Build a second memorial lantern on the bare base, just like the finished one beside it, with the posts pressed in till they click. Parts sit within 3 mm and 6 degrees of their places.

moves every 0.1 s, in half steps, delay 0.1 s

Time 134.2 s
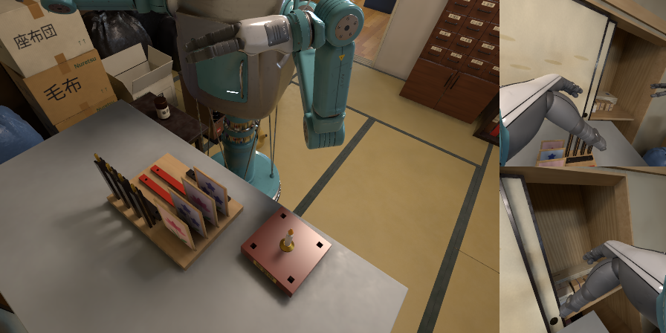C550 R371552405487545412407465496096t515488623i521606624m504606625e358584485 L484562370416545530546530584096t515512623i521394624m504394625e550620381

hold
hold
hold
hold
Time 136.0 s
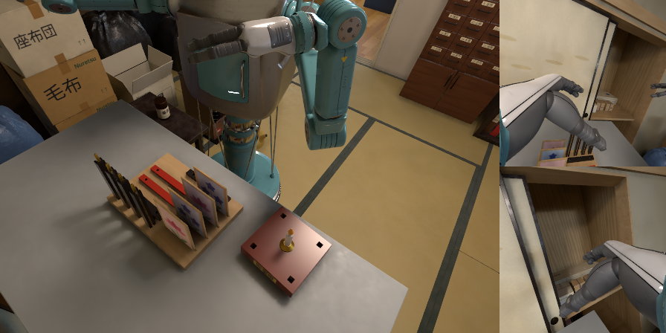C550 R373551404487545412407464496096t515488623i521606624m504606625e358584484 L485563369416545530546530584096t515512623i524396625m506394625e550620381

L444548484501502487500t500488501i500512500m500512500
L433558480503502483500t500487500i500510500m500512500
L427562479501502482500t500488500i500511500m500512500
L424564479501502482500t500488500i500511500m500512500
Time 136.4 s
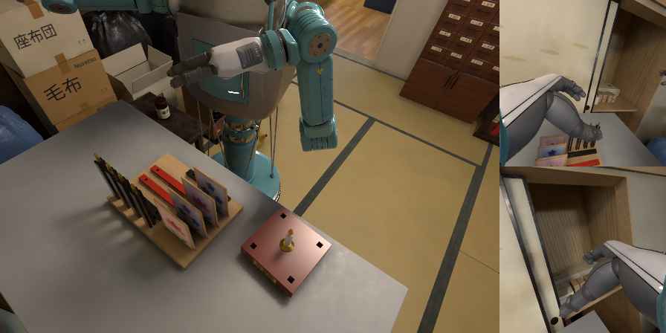C550 R373552404487545412407464496096t515488623i521606624m504606625e358584484 L473574365422554531550524583070t515496624i524413626m506410625e547622382

L424566479501502482500t500488500i500511500m500512500
L423566477501502482500t500489500i500511500m500512500
L423566477501502482500t500490500i500506500m501507500
L425566478500504484500t500498500i500504500m501505500
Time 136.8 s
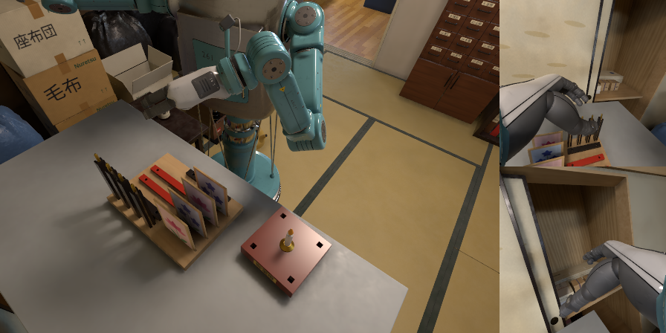C550 R373551404487545412407464496096t515488623i521606624m504606625e358584484 L457588360430563534554516582041t515482624i524427626m506425625e540624382

L424566479500504484500t500497500m500503500
L424566479500504484500i500503499
L425566478498504483500t501486497i499508498m499507498
L425564478498504483500t500498500i500501500m500501500
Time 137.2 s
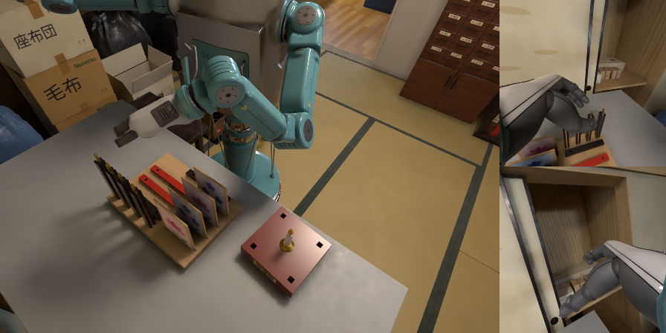C550 R373551404487545412407464496096t515488623i521606624m504606625e358584484 L441603356440571537559508580033t515478624i524431625m506429625e531623383

L429560480500504484500i500497500e462474494
L435556481501502487500i501496501e477462487
L450542483501502491500e480468491
L466528487500502493500
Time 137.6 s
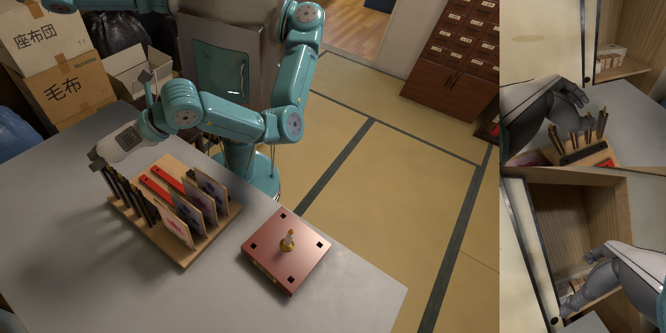C550 R373551404487545412407464496096t515488623i521606624m504606625e358584484 L427616352450578538562501578031t515476624i524430625m506430625e522618382

L482516494
hold
hold
hold
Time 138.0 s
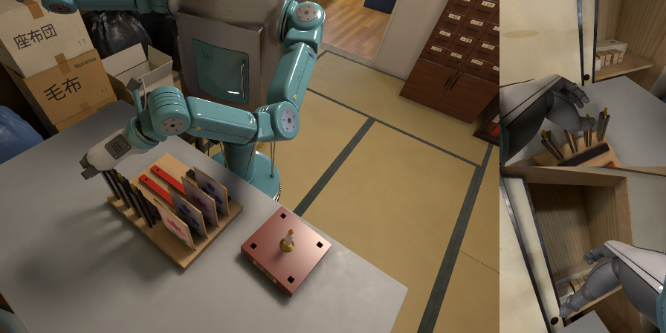C550 R373551404487545412407464496096t515488623i521606624m504606625e358584484 L424619351452579539563500578032t515477625i524430626m506430625e519615382

hold
hold
L500518500
L500538500t500497500i500503500m500503500
L500550500t500493499i499504499m500503499
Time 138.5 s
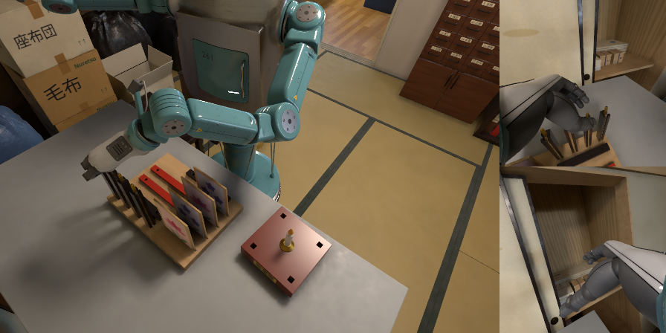C550 R373551404487545412407464496096t515488623i521606624m504606625e358584484 L424621351452579539563500578032t515477625i524430626m506430625e519616382

L501550503t500497500i500502500m500502500
L501542503t500495500i500505500m500505500
L500532500
L500518500t500496500i500505500m500505500
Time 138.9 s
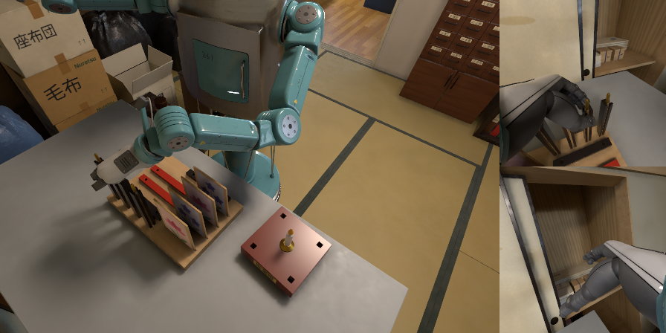C550 R373551404487545412407464496096t515488623i521606624m504606625e358584484 L424631351452579539563500578021t515471624i524435625m506435625e521622384

L500506500t500496500i500505500m500505500
Lt500496500i500505500m500505500
L500500500500498500500t500499500i500501500m500501500
Lt501489496i499504498m500504497
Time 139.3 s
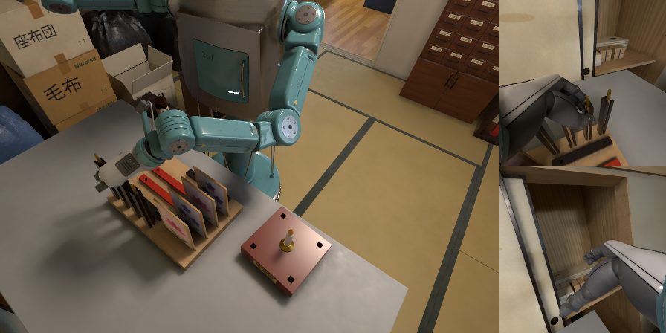C550 R373551404487545412407464496096t515488623i521606624m504606625e358584484 L424632351452579539563500578015t515469625i524439626m506439626e521623385

Lt502479492i498509496m499508495
Lt503474489i498512495m499511494
Lt502476490
L500496500t502477491i498512496m500511495
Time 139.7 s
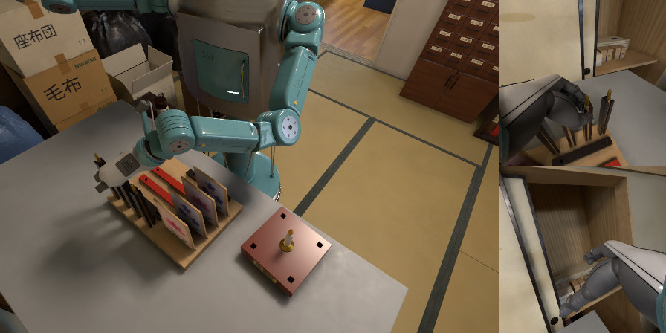C550 R373552404487545412407464496096t515488623i521606624m504606625e358584484 L424632351452579538562500578012t516466624i524439625m506439624e521623385

L500484500
L500468500
L502454504
L509446508
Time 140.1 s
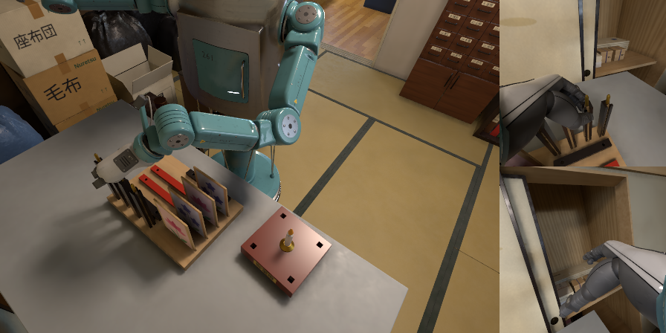C550 R373551404487545412407464496096t515488623i521606624m504606625e358584484 L424628351452579538562500578012t515466624i524440625m507439624e521621384

L526444519
L541446533500502500500
L560452548
L574460556
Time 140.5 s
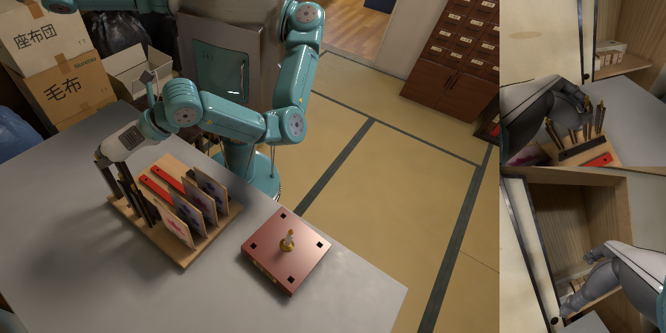C550 R373551404487545412407464496096t515488623i521606624m504606625e358584484 L431616356452579538562501578012t515466624i524440625m507439624e524619382

L584470558
L590480556
L595488552503504499500e580514505
L599492545
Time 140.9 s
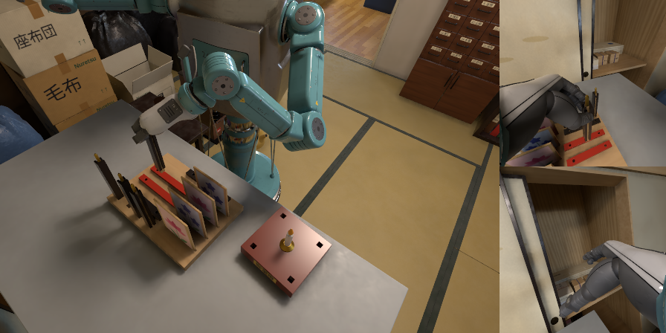C550 R373552404487545412407464496096t515488623i521606624m504606625e358584484 L449610369451579538562501578012t515466624i524440625m507439624e537622382

L605498535
L605504521
L605510503501504498500
L601514484
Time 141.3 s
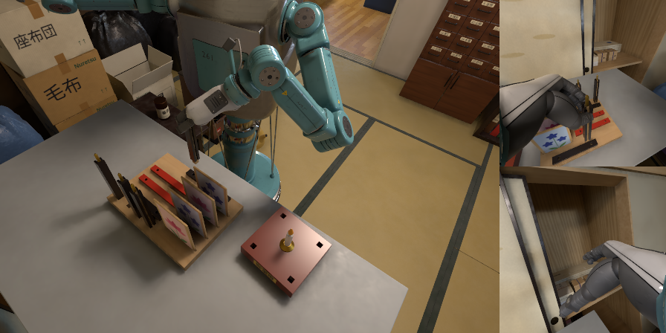C550 R373551404487545412407464496096t515488623i521606624m504606625e358584485 L470610375452579539563500577012t515466624i524440625m507439624e557625385

L594518462
L586522443
L576522428501502498500
L566522418
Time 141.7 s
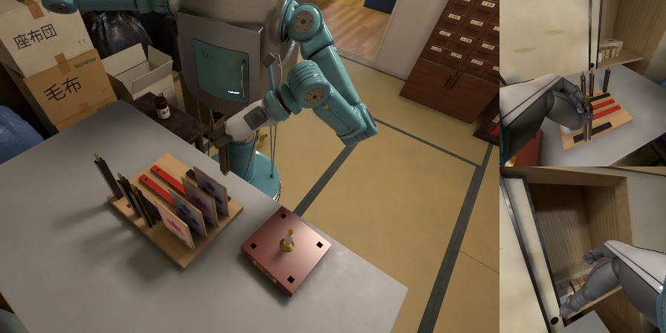C550 R373551404487545412407464496096t515488623i521606624m504606625e358584485 L490614366453579540565500576012t515466624i524440625m507439624e574625392

L555522409500502500500
L546522404500502500500
L537522399
L531522398
